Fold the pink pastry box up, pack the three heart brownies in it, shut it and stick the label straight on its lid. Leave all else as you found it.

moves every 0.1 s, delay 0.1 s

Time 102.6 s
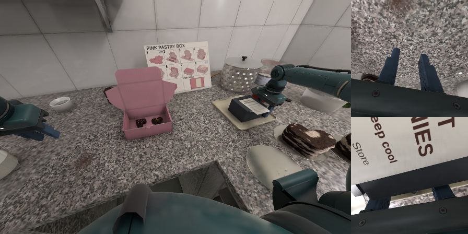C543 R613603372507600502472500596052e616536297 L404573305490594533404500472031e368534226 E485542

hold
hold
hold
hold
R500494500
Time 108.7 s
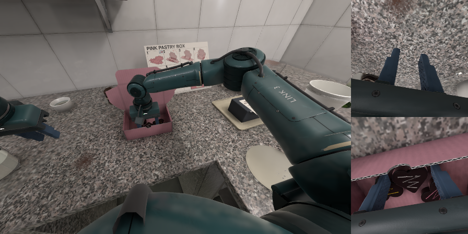C543 R470602342499600507404501473065e542530325 L404573305490594533404500472031e368534226 E485542

hold
hold
R501494501
R501483501
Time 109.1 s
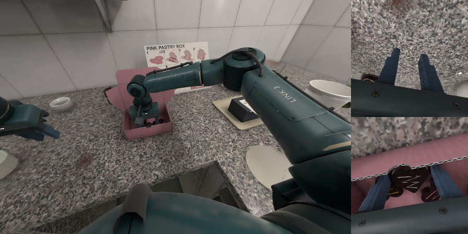C543 R470602342499600507404501473065e542530325 L404573305490594533404500472031e368534226 E485542

R500468501
R500458500
R500456500e502478495
R500462500e501480495
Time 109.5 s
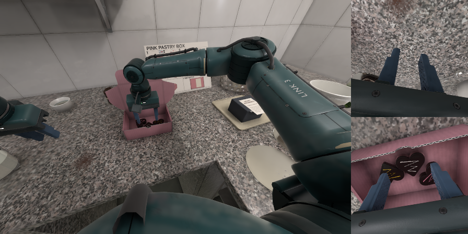C543 R470585342498600507404500473065e544522324 L404573305490594533404500472031e368534226 E485542

R500478500e499489497
R500493500
hold
hold
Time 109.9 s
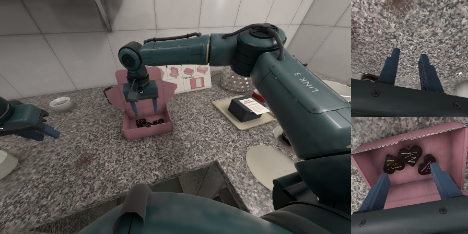C543 R470580342498600507404500473065e544519323 L404573305490594533404500472031e368534226 E485542

hold
hold
hold
hold
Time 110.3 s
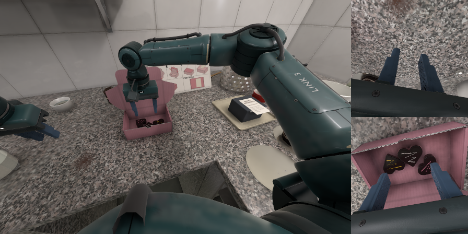C543 R470580342498600507404500473065e544519323 L404573305490594533404500472031e368534226 E485542

R512488509502494501497 L513493515500505500527
R525475518504488503496 L526485531500511499500
R531470523505485504500 L533482537499513500500
R529471521506485503497 L532482535499512500500e515484542
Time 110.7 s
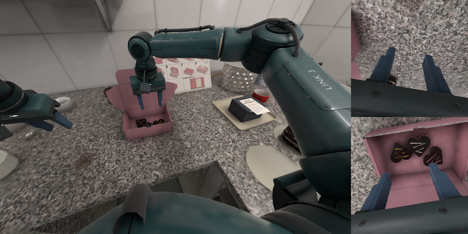C543 R477573347494599510408498462061e551517323 L411568314494594533401500483049e370532234 E485542

R528471520506485503500 L530482535500512500500e518485540
R528471522505485503500 L530482535500513500500e520487538
R526473525505486503500 L531483535499513500500e522488536
R521476530505486503500 L530483536500513499500
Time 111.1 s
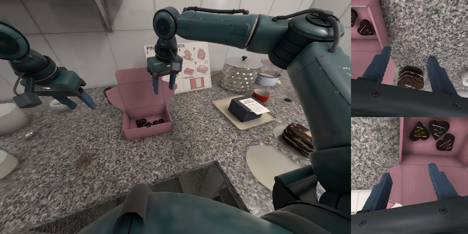C543 R489560357486598517419498441058e565514322 L424560329500595532400500502058e377525253 E485542

R508486537505485503500 L527484538500513499500
R496497539505486503500e489506504 L522488540500512500500
R494501526504492502500 L510494544500512500500
R498501509 L499500543500511500500
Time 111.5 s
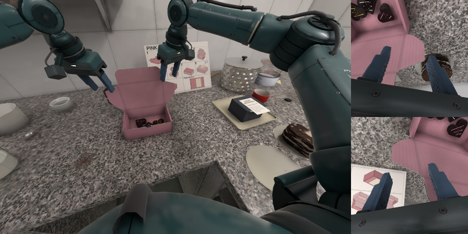C543 R492554373477595520433499426058e567516322 L435554347507595530402500522058e389521268 E485542

L496502526500507500500
L497501508
L498500501
L499500500
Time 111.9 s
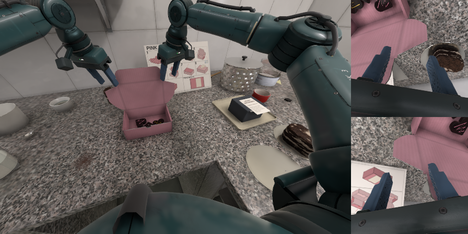C543 R492555373477595521433500425058e566516322 L434554356510595529405501530058e397523276 E485542

R500502500 L500503500
R499512499 L500513501
R498522499 L501524502e496508499
R498526499 L501528501
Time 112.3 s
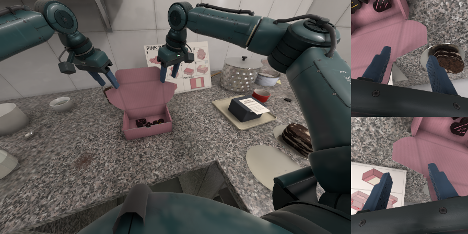C543 R491558373477595521433500425058e567517322 L434558357510595529405501530058e396524276 E485542

R500523499500500500487 L500523500500500500487
R501514498500502500500 L501514498500498500500
R500506496500504500473 L503505496500496500473
R499501493500509500500 L505501494500491500500
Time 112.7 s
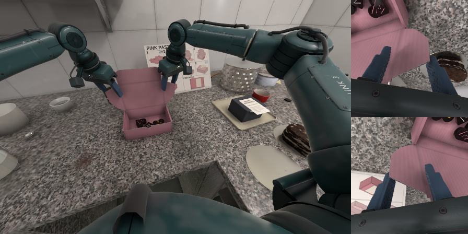C543 R491566372477595521432500427044e568521323 L435567356509595530404500528058e395528275 E485542

R498499491500514500478 L506500493500486500461
R496499490500518500500 L508500493500483500500
R493500490500520500486e491489498 L511499494500481500462
R492501491500521500500 L511499496500479500500
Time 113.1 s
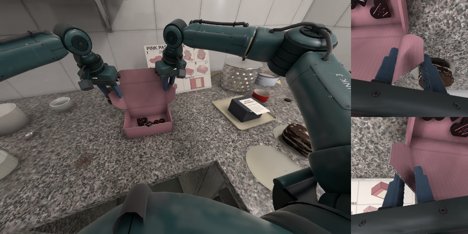C543 R490566369483595526417500444014e568519323 L437567353502595531400500506032e394527275 E485542

R492500491500522500491 L511499497500478499473e510492506
R493500493500521500500 L510500498500478500500e511492506
R494500496500520500500 L508500499500480500500e512493507
R496500499500517500500 L504500501500483500500
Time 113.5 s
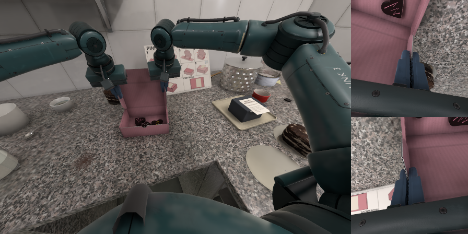C543 R487566365492595530404500474001e562515322 L442567352492595530404500473002e399523278 E485542

R497500499501513500500 L502500500501487500500
R500502494507508502500 L503502495507493501500
R502505488515503504500 L504504489515497504500
R504508485520501505500 L504507484520499506500
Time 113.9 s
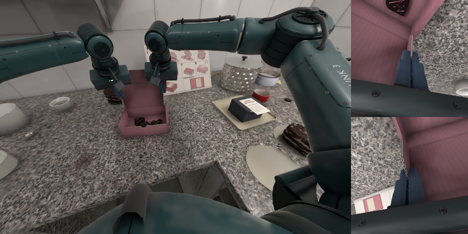C543 R487567363494591542400498491001e563513321 L443568350484591539410503457001e398522277 E485542

R505511484523500505500 L504509484522500506500
R505515484524500506500e510496496 L504513484524500506500e488503490
R505517484524499506500 L504515483524500507500e492506495
R505518486522496503500 L503514485521503508500e495510499
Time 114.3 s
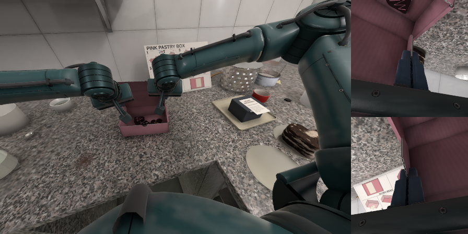C543 R489571356485567573401491488001e568511320 L445572343475567570409509459001e392524273 E485542

R505517489519494500500 L502513489516507509500e497510500
R505514492514491496500 L501509492510510510500e495504497
R505511495508489492500 L500506495504511510517
R503508498503492493500 L500503498500508507500
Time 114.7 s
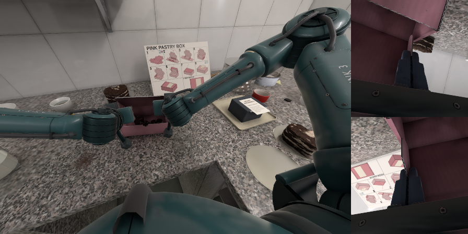C543 R490575352478548585403497476001e567513321 L445577339476548584404502471001e391527272 E485542

hold
hold
R502505500 L500499499
L502494493496499498500
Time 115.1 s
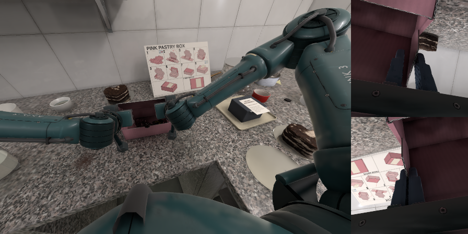C543 R490576352475547585404501472001e567513321 L445577339478548585403498476018e390527271 E485542

L503489486492498496500
L501489483487500494500
L495492482482504491500
L483491483479509486500
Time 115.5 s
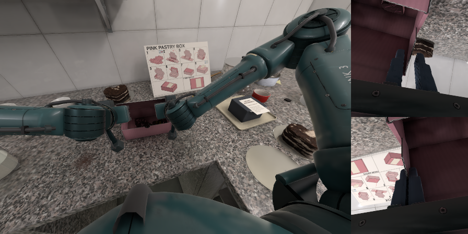C543 R490576352475546585404501471001e568513321 L446573332482562577403502476018e388523268 E485542

L473489485478511480540
L474493491481503473540
L480500498483492468540e483514468
L483506501482486467540e489515479
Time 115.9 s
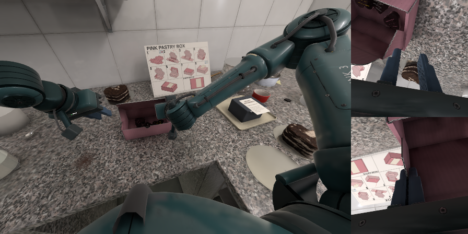C543 R491576352475546585404501471001e568513321 L436570327514582556407530479032e375525247 E485542

L484507502482485467540e492517485
L490506505483485467532e495517492
L498506509483485468500e498515500
L510505511482484467500e500513505
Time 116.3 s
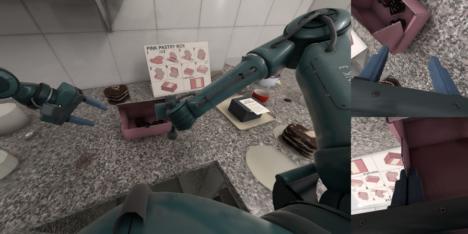C543 R491576352475546585404501471001e568513321 L431572328545579541440561449068e371532240 E485542

L520501512483484467500
L523499511483485468500
L522499510484486469500
L514499507490491480500
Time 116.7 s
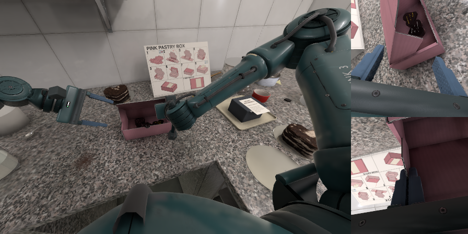C543 R490576352475546585404501471001e568513321 L439573333571559537488563423078e372539243 E485542

L504500503496497493500
hold
hold
hold
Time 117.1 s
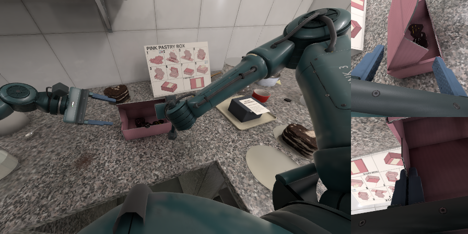C543 R490576352475546585404501471001e568513321 L441572335576552538500559419078e372542244 E485542

hold
L501501500
hold
hold
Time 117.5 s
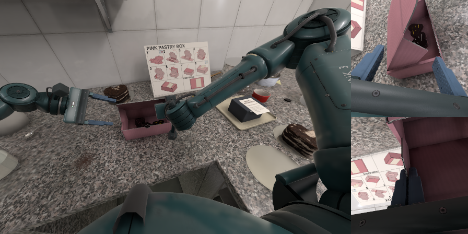C543 R490576352475546585404501471001e568513321 L441573335576552538499559419078e372542244 E485542

hold
L509509505502501500500
L517517509504502501497
L521518510
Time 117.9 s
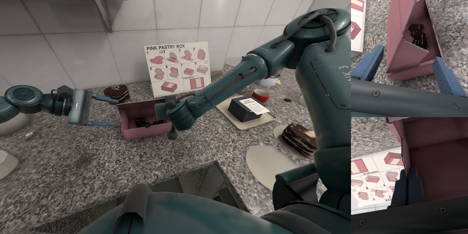C543 R490576352475546585404501471001e568513321 L444575336577552538498561420077e372543246 E485542

L519514509502500499497
L513509506505495496500
L508505503509491493497
L504501503511490491500
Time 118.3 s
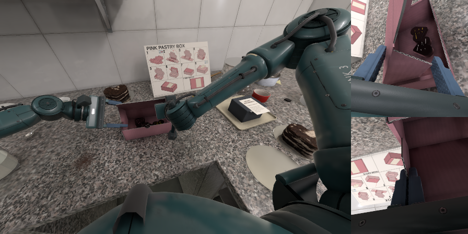C543 R490576352475546585404501471001e568513321 L451581339576544547506567426069e374548248 E485542

L503499505510491492497
L501499504505494495500
L500500501501498499497
L500500500500500500500
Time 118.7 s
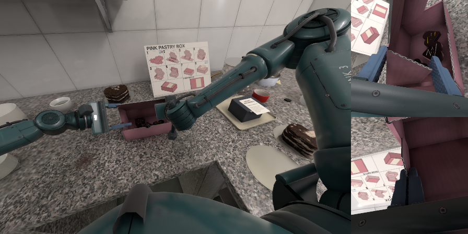C543 R490576352475546585404501471001e568513321 L452581341575534557517573434063e373552246 E485542

L500500501500500500497
hold
L500500500500500500497
hold
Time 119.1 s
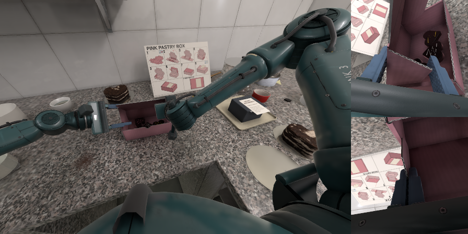C543 R490576352475546585404501471001e568513321 L452581341575534557517573434057e373552245 E485542

L500500500500500500497
hold
hold
L500500500500501500497
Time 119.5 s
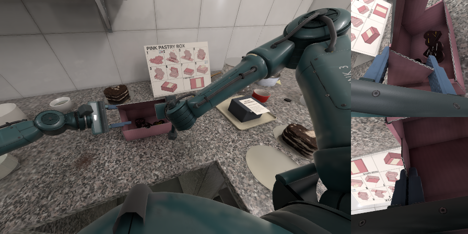C543 R490576352475546585404501471001e568513321 L452580341575534557518573434055e373552245 E485542

hold
hold
R502505500497501499517 L500500500500500500500
hold
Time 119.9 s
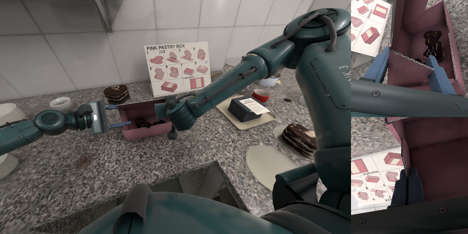C543 R491576352475547584404501471006e568514321 L452580341575534557518573434055e373552245 E485542

hold
hold
R500499499
R501494492496501499500
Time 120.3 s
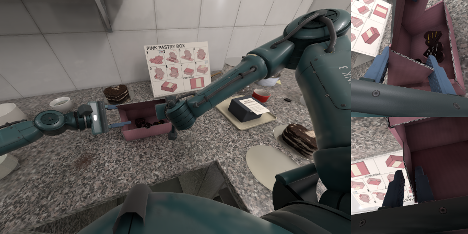C543 R491577352476549584404501472018e568513321 L452580340575534557518573434055e373552245 E485542

R504489484492501499500
R508489483486499499500
R513493486480496499500
R523492493475492502500 L500500501498500500500e501494504
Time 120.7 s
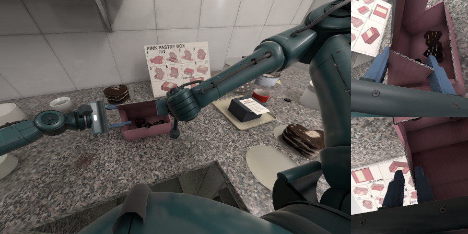C543 R494573346476562575404498471018e573510318 L452580340575533557518573434055e373552245 E485542

R530488499472489506500 L500499501497500500500
R522479503470489507500e549516479 L501498501498500500500
R508471505471492506500e520519495
R494468503474495502482e494508508
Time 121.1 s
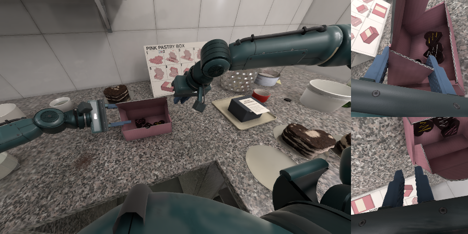C543 R503565346462584539410477462018e596513309 L452580341575535556518571432054e373550246 E485542

R478469498481498495500e465486516
R464473493488501488500
R456482489492502485500
R454491487493502486500 L499501500
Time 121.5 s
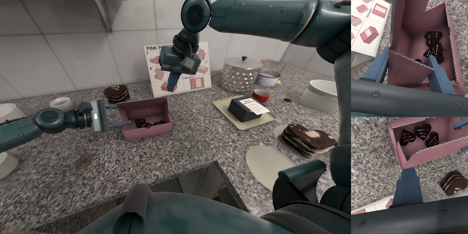C543 R492553344471594515408477467000e584510314 L452580341575535556518571432055e373550246 E485542

R453498487493502486500e429486505
R455506487492502486500e430493501
R461514488492503487500e436502499
R472519487494502489500
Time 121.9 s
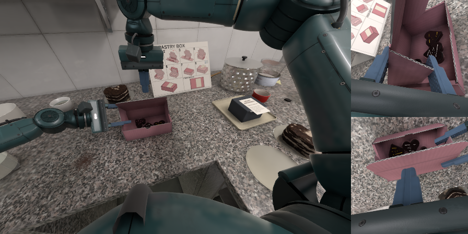C543 R472553338493600504404494472000e552503317 L452580341575535556518571432054e373550246 E485542

R488518485
R501516484500500499500
R505517486
R503519489502500501500
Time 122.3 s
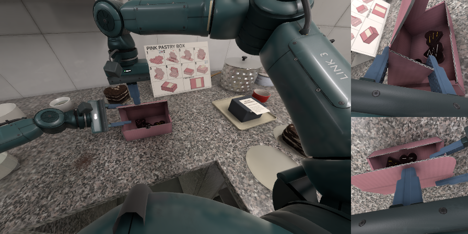C543 R468561331500600500404500473000e541505317 L452580341575534556518571432055e373550246 E485542

R501520493506500502500 L499500501499500500500
R501520498509500503500
R500519503511500503500e504496499
R499519507511500503500e501496498
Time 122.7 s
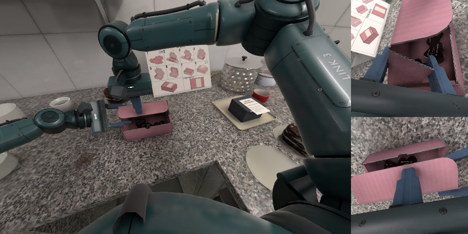C543 R468569329497599511404500474000e544506318 L452580341575534556518571432054e373551246 E485542

R498517511511500503500
R497514513513500503500
R496512516517500504500
R496509518522500506500
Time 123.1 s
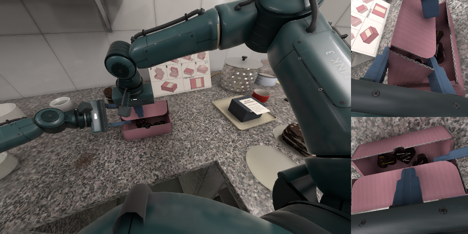C543 R467576334492595530404500474000e544504317 L452580341575535556518571432054e373550246 E485542

R496505518528500507500
R496501517529500508500
R496498515527499507500e484491490
R498499509e489495494
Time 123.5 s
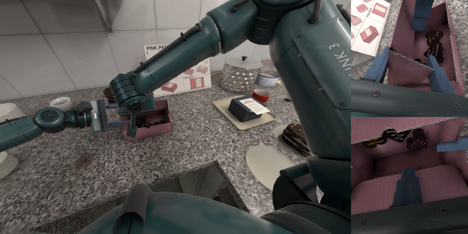C543 R465578341483575564403500474000e541500314 L452580341575535556518571432055e373550246 E485542

R501504494489500497500e505501502
R505505482468501492500
R506498476462501491500
R506490474466500492500
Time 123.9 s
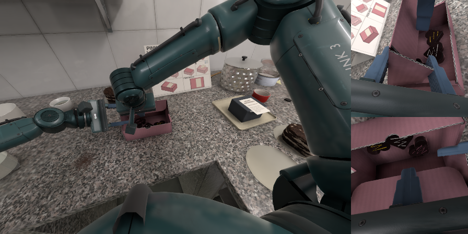C543 R467579338488588546403500474000e541500314 L452580341575535556518571432054e373550246 E485542

R505484476475499494500
R504483482484499496500
R502490490492499498500
R500498497
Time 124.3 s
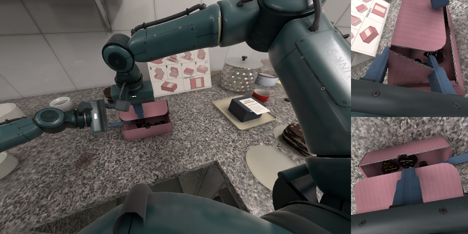C543 R469572329496599516404500473000e545504317 L452580341575535556518571432054e373550246 E485542

hold
hold
hold
L499501494490510508518
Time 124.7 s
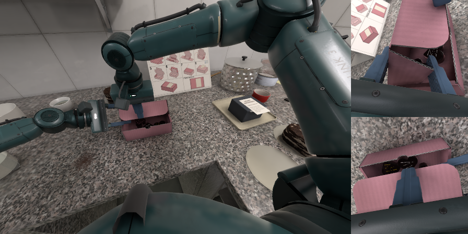C543 R469572329496599515404500473000e545504317 L452580341575535556518571432054e373550246 E485542

L496501489480520516522
L493500490477523519500
R500501499501501500500 L492497494478522519500
R500507496506501501500 L493496496483519518500
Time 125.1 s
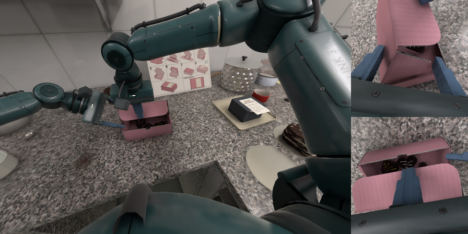C543 R469572329496599516404500473000e545504317 L450579337575562522484550415077e377542255 E485542

R500513493512501503500e498488493 L496498497488516516496
R499516497515501504500 L499500499494511512500
R498516504514501504500 L501502500498507509500
R497514508509500503500 L500503500500505506500
